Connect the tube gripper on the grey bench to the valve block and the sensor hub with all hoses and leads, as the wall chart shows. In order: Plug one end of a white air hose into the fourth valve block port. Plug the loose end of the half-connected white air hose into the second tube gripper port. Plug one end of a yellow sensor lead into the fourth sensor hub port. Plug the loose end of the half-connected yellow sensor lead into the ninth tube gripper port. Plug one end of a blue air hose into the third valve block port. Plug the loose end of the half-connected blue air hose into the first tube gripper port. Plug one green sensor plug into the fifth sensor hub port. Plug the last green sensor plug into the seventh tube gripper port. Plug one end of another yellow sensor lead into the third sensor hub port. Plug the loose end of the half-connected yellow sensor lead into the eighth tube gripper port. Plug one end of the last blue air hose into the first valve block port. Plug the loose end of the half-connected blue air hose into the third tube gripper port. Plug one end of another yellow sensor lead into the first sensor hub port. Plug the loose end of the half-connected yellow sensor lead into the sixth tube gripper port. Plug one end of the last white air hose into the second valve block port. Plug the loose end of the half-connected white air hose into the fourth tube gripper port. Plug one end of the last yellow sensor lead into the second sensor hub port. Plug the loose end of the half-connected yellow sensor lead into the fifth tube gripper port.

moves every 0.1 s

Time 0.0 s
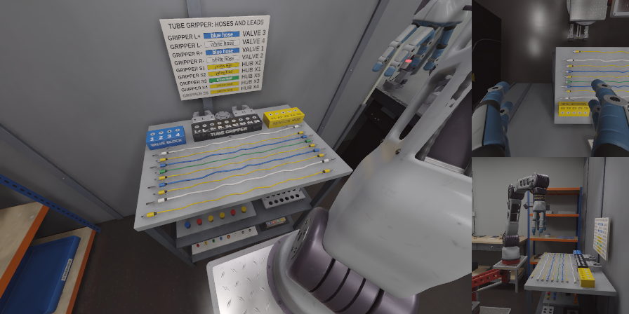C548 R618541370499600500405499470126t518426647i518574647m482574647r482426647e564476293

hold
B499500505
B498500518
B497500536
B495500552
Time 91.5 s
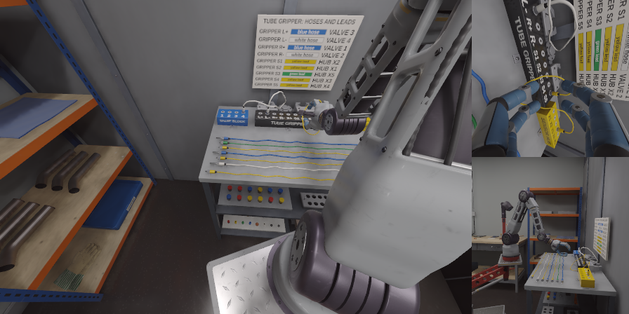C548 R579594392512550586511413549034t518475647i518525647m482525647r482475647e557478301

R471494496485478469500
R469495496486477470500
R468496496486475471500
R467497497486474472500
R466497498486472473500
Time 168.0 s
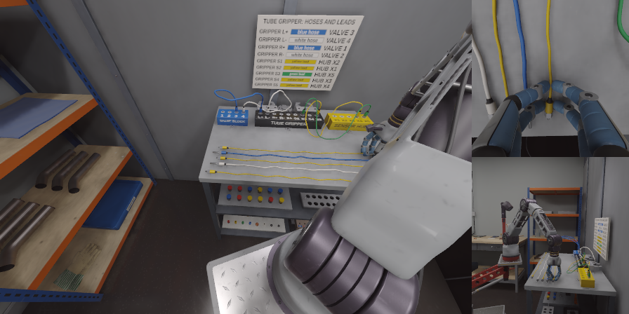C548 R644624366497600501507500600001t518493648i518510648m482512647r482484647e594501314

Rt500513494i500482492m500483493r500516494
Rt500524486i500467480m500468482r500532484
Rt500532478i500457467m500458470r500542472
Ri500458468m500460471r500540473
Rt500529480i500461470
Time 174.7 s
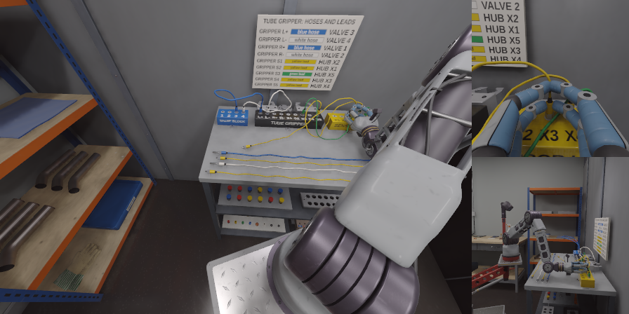C548 R644605419507496600600495493000t518495646i518505645m482509645r482487645e607524325

R500498501
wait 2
R500499500t500525483i500466475m500464476r500535478
R500500500t500508493i500485490m500482490r500518491
R500500499t500488500i500510500m500506500r500496500
Rt500481501i500520501m500515501r500488501
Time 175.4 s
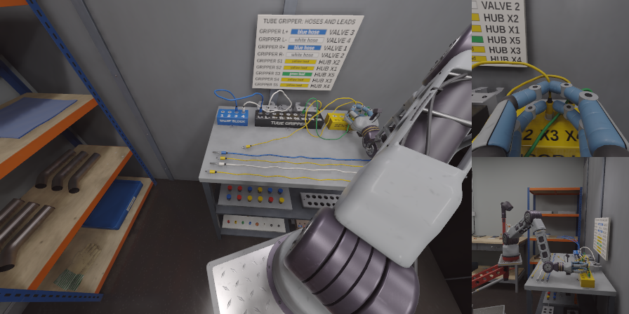C548 R644605418507496600600495493001t518490645i518507644m482512645r482485645e607524324

R500500498t500479502i500524503m500517501r500487501
R500501495t500489501i500515502m500517501r500489501
R499500486498501501500i500505500m500515501r500496500
R498499476497502504500t500501500m500513501
R496495466495500511500r500501500
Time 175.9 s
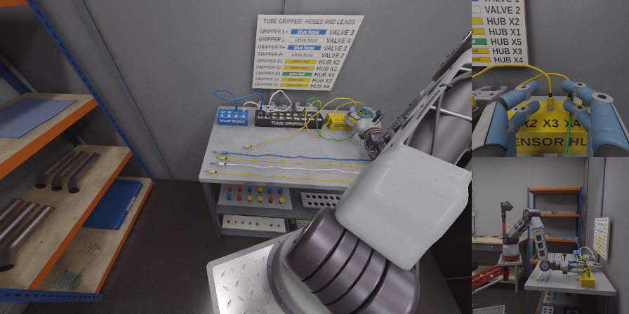C548 R643604411509499600600499491034t518475647i518525646m482530646r482474646e607521322

R493493461493497518500m500503501
R487489463492493527500i500500501m500495501
R482488469490489534500m500493500
R477488475486488536500
R473488479483487536500
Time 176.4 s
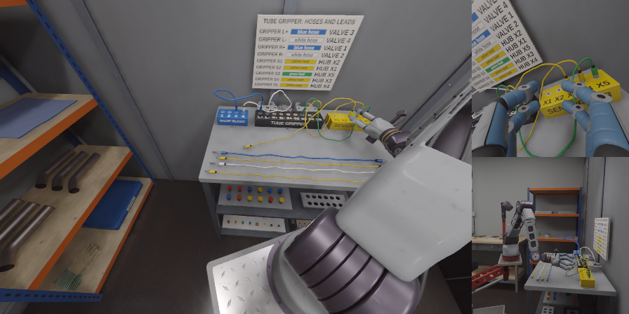C548 R633599395490517598587549501034t518475647i518525647m482526647r482475646e605506308

R467488482480488534500
R464489484476489532500m500499500
R458489487472491529500
R454490489468492526500
R447491490465494521500
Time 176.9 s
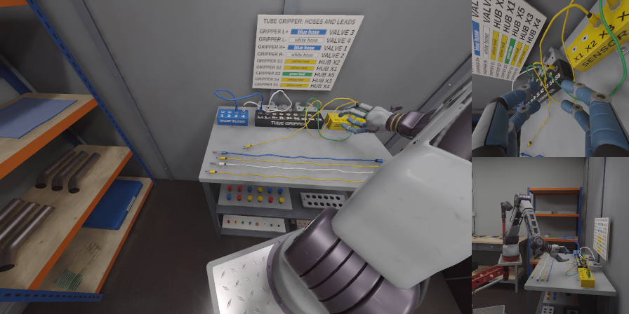C548 R611594387459545579552583479034t518475647i518525647m482525646r482475646e593492301

R443492491462496516500
R436494492461499510500
R433496493461500505500
R430498494464502499500
R431500494467503494500
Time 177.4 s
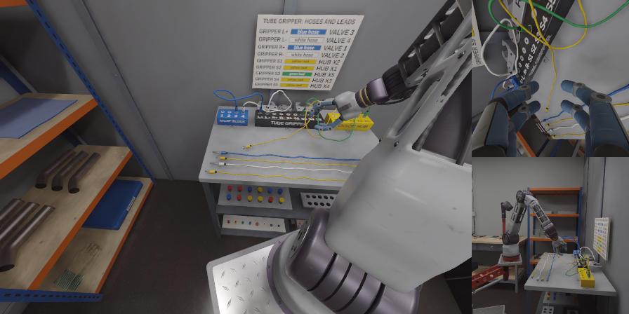C548 R578593382453580538542558430034t518475647i518525647m482525646r482475646e570481300

R429502495472504489500
R429505496476504487500
R428507496481504485500
R430511496485504483500
R430515496490504482500
